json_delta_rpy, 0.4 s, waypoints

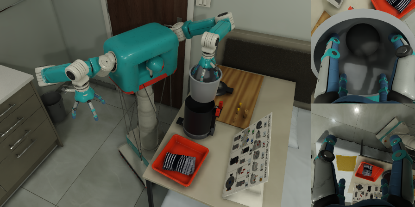R 320 -495 450, 0 0 -100, 0 100 0, 126, tips 0 -73 123, 72 0 123, 0 72 123, -72 0 123. L 443 109 417, -1 0 -100, 48 -88 -1, 125, tips 0 69 122, 69 0 126, 0 -69 126, -69 0 126. Base. Camera 1149 -697 1239, -59 40 -70, 59 81 -3

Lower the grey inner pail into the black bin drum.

{"right": {"position": {"x": 0.2, "y": 0.9, "z": 0.1}, "index": {"index_x": -0.1, "index_y": 0.0, "index_z": 0.0}, "ring": {"ring_x": 0.1, "ring_y": 0.0, "ring_z": 0.0}}, "left": {"position": {"x": -0.6, "y": -14.4, "z": -40.0}, "rotation": {"roll": -0.1, "pitch": -0.1, "yaw": 0.1}, "grip": 1.00, "thumb": {"thumb_x": 0.0, "thumb_y": 7.0, "thumb_z": -2.0}, "index": {"index_x": 24.1, "index_y": 0.0, "index_z": -21.2}, "middle": {"middle_x": 0.0, "middle_y": -23.0, "middle_z": -21.0}, "ring": {"ring_x": -24.0, "ring_y": 0.0, "ring_z": -21.0}}, "base": {"forward": 0.0, "left": 0.1, "turn_left": 0.0}}
